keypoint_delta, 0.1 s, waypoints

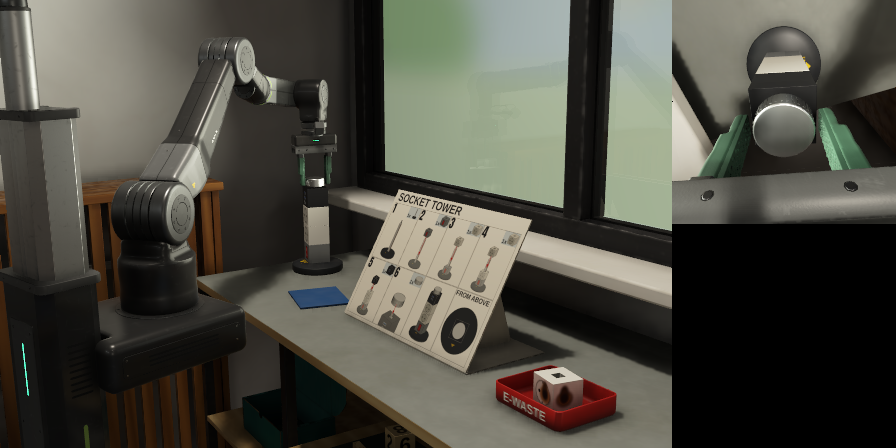R -63 333 2126, 0 100 0, -96 0 -29, 56. Base. Camera 575, -1 21 98, 100 2 0

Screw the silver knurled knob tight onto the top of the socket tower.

R500500499485501535515501466 B500500499
